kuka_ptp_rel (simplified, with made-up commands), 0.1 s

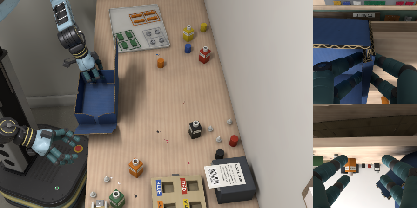R joints -23 49 -30 106 -45 -15 -9, 399 -226 874, 79 29 -54, -35 94 0, 51, tips 19 -34 131, 19 34 131, -19 34 131, -19 -34 131. L joints -3 26 -50 112 -6 -84 -13, 331 126 857, 32 13 -94, -37 93 0, 4, tips 18 11 127, 19 -8 126, -19 -9 128, -19 10 129. Torso joints 863. Base. Camera 869 -771 1903, -20 61 -77, 95 31 0

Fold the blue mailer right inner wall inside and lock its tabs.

R: PTP_REL {A1 -0.48, A2 0.12, A3 -0.61, A4 2.00, A5 0.11, A6 -1.67, A7 -0.63}
R: GRIP(51.0)
L: GRIP(0.0)
